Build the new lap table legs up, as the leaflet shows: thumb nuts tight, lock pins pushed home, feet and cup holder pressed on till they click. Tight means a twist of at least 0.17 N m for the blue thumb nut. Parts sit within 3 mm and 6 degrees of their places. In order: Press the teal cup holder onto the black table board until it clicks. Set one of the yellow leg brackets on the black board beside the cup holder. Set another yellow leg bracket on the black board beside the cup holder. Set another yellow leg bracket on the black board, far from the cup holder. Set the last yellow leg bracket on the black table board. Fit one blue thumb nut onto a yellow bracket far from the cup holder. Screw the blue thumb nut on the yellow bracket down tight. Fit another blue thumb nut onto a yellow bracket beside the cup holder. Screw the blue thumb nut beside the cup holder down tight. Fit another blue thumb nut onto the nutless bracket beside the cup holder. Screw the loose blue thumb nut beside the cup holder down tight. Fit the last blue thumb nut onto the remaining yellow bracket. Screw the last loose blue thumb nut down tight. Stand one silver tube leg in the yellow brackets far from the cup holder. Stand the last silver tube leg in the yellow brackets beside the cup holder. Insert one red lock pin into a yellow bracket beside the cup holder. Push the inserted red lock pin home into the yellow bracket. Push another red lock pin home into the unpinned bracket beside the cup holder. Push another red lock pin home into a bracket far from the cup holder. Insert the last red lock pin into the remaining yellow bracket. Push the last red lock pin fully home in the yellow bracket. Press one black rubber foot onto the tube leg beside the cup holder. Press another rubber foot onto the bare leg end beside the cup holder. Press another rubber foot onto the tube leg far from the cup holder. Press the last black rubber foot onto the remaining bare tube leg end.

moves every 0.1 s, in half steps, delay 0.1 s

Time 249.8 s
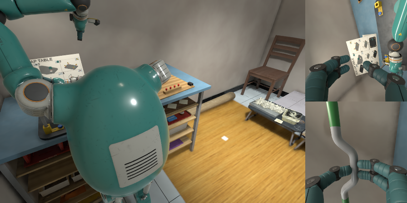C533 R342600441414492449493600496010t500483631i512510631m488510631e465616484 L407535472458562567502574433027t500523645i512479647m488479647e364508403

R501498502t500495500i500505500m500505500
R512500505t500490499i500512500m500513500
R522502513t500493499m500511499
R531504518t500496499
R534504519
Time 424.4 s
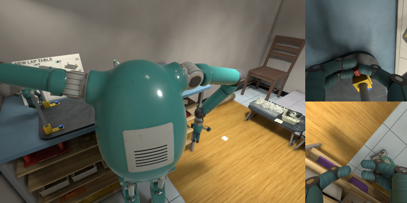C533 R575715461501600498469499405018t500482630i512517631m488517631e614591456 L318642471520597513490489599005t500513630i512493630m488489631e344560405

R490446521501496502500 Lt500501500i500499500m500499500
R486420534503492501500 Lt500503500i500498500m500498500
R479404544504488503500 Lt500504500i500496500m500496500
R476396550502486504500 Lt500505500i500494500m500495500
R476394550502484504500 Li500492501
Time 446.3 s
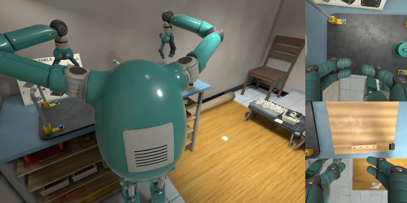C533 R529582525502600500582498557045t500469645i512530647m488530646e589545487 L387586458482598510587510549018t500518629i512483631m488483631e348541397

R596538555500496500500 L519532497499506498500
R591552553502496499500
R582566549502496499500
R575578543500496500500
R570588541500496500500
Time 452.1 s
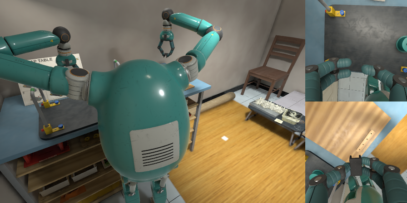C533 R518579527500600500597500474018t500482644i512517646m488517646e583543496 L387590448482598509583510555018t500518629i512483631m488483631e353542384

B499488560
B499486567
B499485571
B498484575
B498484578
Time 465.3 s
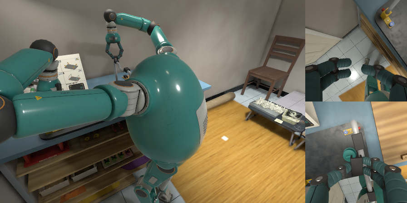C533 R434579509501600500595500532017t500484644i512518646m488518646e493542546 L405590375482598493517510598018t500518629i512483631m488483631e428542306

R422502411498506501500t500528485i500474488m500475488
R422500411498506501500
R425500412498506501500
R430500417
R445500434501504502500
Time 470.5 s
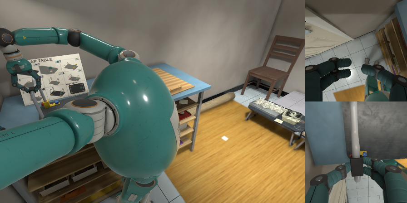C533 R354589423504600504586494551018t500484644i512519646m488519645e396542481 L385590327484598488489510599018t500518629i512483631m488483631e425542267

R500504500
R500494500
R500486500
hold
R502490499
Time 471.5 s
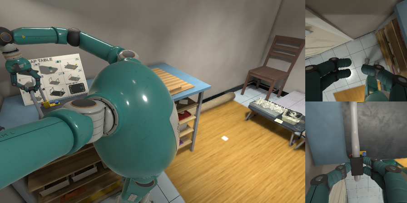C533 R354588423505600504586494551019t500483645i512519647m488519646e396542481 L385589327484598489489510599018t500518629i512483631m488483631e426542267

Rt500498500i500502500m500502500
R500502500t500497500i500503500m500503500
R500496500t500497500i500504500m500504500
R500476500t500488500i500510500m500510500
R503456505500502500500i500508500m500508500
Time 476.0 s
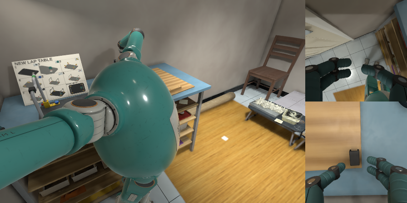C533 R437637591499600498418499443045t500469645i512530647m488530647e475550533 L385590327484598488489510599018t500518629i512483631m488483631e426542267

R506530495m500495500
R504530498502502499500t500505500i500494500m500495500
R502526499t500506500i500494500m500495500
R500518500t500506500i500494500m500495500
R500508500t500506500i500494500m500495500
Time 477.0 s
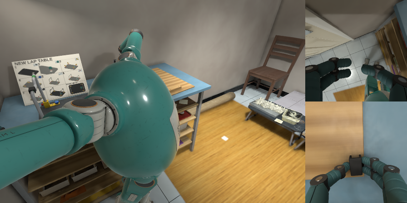C533 R438645590500600499417500444022t500479646i512518648m488519647e473552534 L385590327484598488489510599018t500518629i512483631m488483631e425542267

R500498500t500531484i500476489m500479490
R498480496501498502500t500533482i500475488m500477489
R492462488501494502500t500531483m500477490
R473454464500484500500
R453454441499472498500
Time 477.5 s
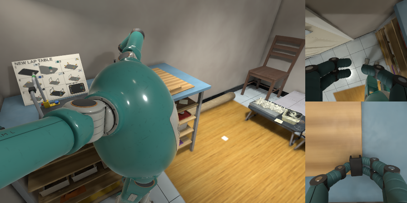C533 R437641589499600500419499442018t500482645i512517646m488517646e476550533 L385590327484598488489510599018t500518629i512483631m488483631e425542267

R438454426500462500500
R432456418500454500500
R430458414500446500500
R430460414500442500500
R430460412499440498500
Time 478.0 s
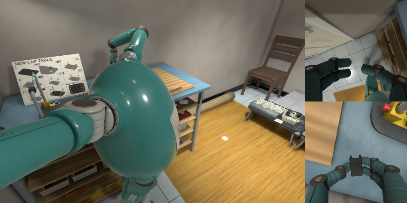C533 R419628567500600500451500413018t500482645i512517646m488517646e482547531 L385590327484598488489510599018t500518629i512483631m488483631e425542267

R430460412499438498500
R430460412500434500500
R430460412498432501500
R430460414498430501500
R430460414500428500500
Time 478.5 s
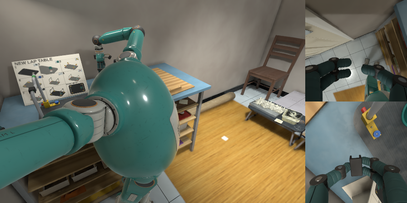C533 R399617543500600500511500401018t500482645i512517646m488517646e472547532 L385590327484598488489510599018t500518629i512483631m488483631e425542267

R430460414500428500500
R430460412500428500500e428490491
R430460412500428500500
R427456411500426500500
R430460414500428500500
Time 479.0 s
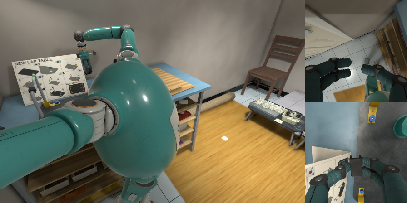C533 R382606521500600500567500426018t500482645i512517646m488517646e457545531 L385590327484598488489510599018t500518629i512483631m488483631e425542267

R430460414498430501500
R430460414498432501500
R430460412500434500500
R430460412501436502500
R430460414501438502500e420482442
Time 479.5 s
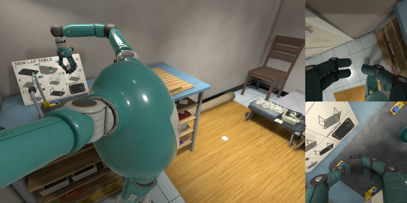C533 R360594495501600500599499489018t500483645i512517646m488517646e428542520 L385590327484598488489510599018t500518629i512483631m488483631e425542267

R430458414500442500500
R430460414500446500500
R430464414499450503500
R436468420499458503500
R448480436501470502500
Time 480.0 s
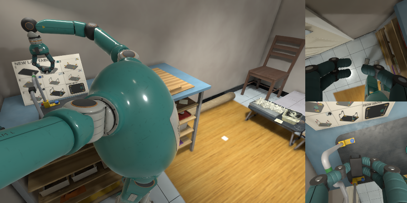C533 R341583472500600500592500540018t500483645i512517646m488517646e407539499 L385590327484598488489510599018t500518629i512483631m488483631e425542267

R463492453501482502500
R479498477500492500500
R493500495500498500500t500529485i500474488m500476489
hold
hold
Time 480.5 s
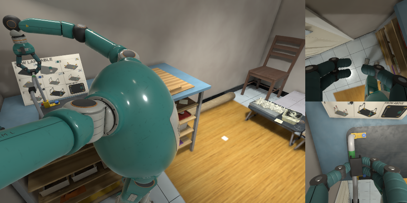C533 R334581463501600500586499551018t500482645i512517646m488517646e402539491 L385590327484598488489510599018t500518629i512483631m488483631e425542267

R489514501503502496500
R479526502505504493500
R480530501504504494500
R491526500
R498524501
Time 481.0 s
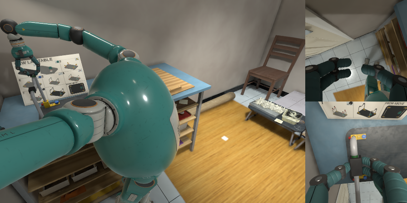C533 R331587463504600502587495549018t500482645i512517646m488517646e399542487 L385590327484598488489510599018t500518629i512483631m488483631e425542267

R501522502
R500522500
R500522500
R500524500
Rt500531484i500475489m500477490
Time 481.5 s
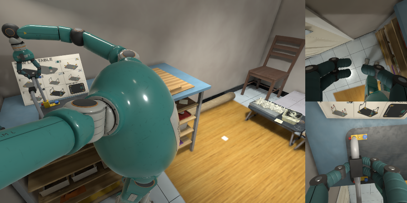C533 R331590464503600502587496549018t500482645i512517646m488517646e399543488 L385590327484598488489510599018t500518629i512483631m488483631e425542267

R498520501501500497500
hold
hold
R500512500
R500502500
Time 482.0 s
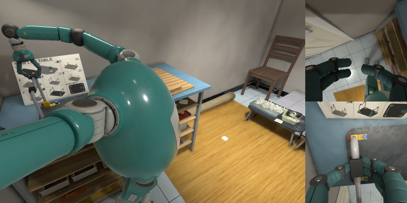C533 R331590464504600503587495549018t500482645i512517646m488518646e399543488 L385590327484598488489510599018t500518629i512483631m488483631e425542267

R500494500
R500488500
R500488500
R500490500
hold
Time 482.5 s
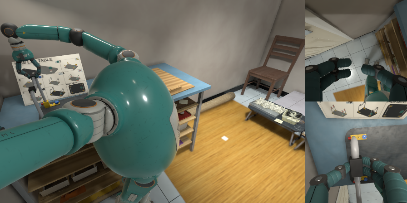C533 R331589464505600503587495549019t500482645i512518647m488518646e398543487 L385590327484598488489510599018t500518629i512483631m488483631e426542267

hold
R502500499t500524489i500480492m500481493
R502506499t500508497i500493498m500493498
Rt500499500i500501500m500501500
Rt500498500i500502500m500502500
R498502501t500497500i500503500m500503500
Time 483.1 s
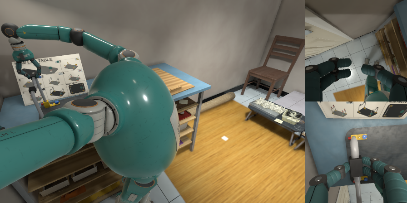C533 R331589464504600503587495549022t500480645i512519647m488519647e399543488 L385590327484598488489510599018t500518629i512483631m488483631e426542267

R500496500t500497500i500504500m500504500
R500474500t500492500i500508500m500507500
R504454498t500494500i500506500
R521446489m500504500
R543446479
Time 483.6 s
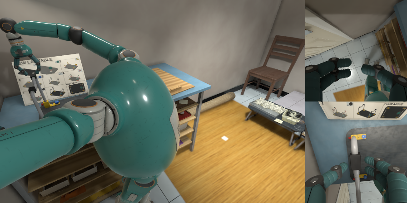C533 R333581463504600503587495549037t500473645i512526647m488527647e400539486 L385590327484598488489510599018t500518629i512483631m488483631e425542267

R567444469
R580444463e539460534
R573452466e532464524
R553468476e524470513
R527486487e513482505
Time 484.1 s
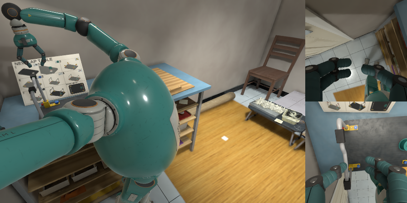C533 R350568454504600503587495549038t500472645i512527647m488527647e408530493 L385590327484598489489510599018t500518629i512483631m488483631e425542267

hold
R500502500
hold
hold
hold
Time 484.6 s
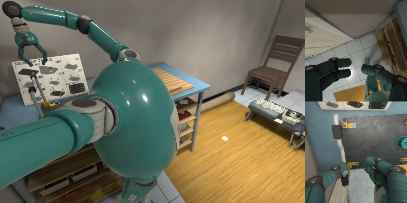C533 R351567454504600503587495548038t500472645i512527647m488527647e409529494 L385590327484598488489510599018t500518629i512483631m488483631e425542267

hold
hold
hold
hold
hold
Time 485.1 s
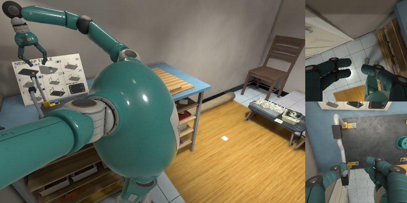C533 R351567454504600503587495549038t500472645i512527647m488527647e409529493 L385590327484598488489510599018t500518629i512483631m488483631e425542267

done
